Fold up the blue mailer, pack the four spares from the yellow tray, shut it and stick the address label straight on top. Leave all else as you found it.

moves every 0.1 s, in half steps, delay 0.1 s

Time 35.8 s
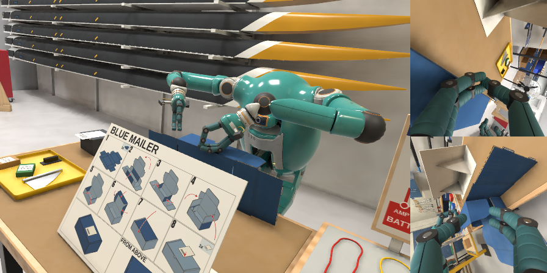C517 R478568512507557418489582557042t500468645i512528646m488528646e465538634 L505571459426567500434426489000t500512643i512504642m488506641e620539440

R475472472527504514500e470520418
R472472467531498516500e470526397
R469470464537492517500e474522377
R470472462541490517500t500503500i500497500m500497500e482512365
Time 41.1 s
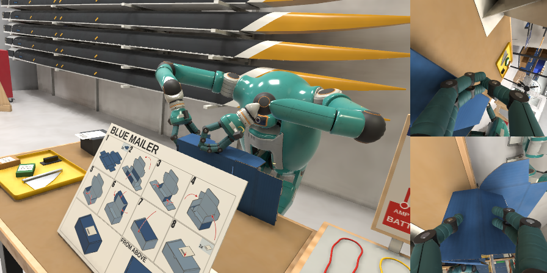C517 R491587501535587466576495565050t500464646i512532646m488532646e456526591 L505571459426567500433426489000t500512643i512504642m488505641e620539440

R510510488495550496500
R508508488494550498500t500504499i500497500m500496500
R505508485492550500500t500506499i500496500e502488501
R503510484492550500500t500506499m500495499
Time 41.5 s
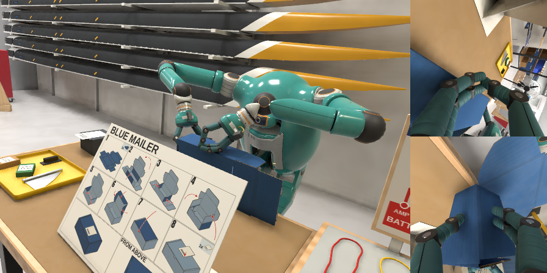C517 R493589499519584450595496530045t500469645i512530646m488533647e456524595 L505571459426567500434426489000t500512643i512504642m488505641e620539440

R502510486492550500500
R500510485492550500500t500504499i500496499m500494499 Li500488504
R496510484491552502500
R493510483491552503500t500504500i500497500
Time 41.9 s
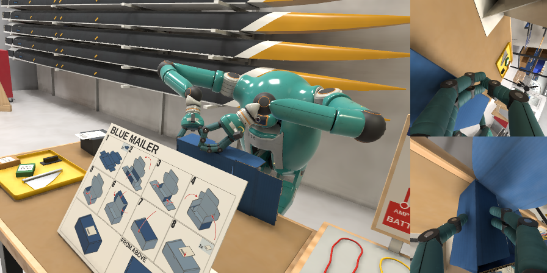C517 R494590496499580441600497494037t500473644i512526646m488529646e456527592 L505571459426567500434426489000t500512643i512504642m488505641e620539440

R491512483493550504500t500503500i500498500
R489512482492550506500i500498500m500497500e504554445
R487514479491550508500t500503500i500497500m500496500e511598443
R484516476492550506500t500504500i500497500m500494500e524648447
